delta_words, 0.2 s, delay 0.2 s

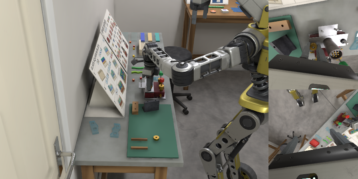R 349 526 1572, 0 100 0, -62 0 -78, 110. L 89 816 1364, 1 100 0, 36 0 93, 23. Camera 889, 1 52 85, 100 -1 0

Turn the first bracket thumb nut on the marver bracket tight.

R right 0 L left 1 cw 34 close 23
